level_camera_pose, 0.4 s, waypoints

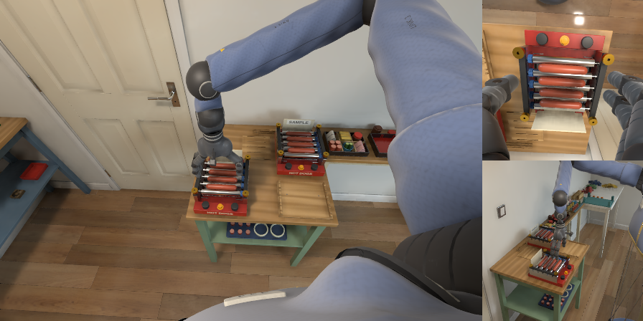R -83 649 475, 1 100 0, -100 1 6, 127, tips 0 -75 176, 15 74 178, -15 74 178. Base. Head -19 51. Camera 867, 0 78 63, 100 0 0
R479662369501600500400501506127t500500500i500500500m500500500 B500500500 E500500

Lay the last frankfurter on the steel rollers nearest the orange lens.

done
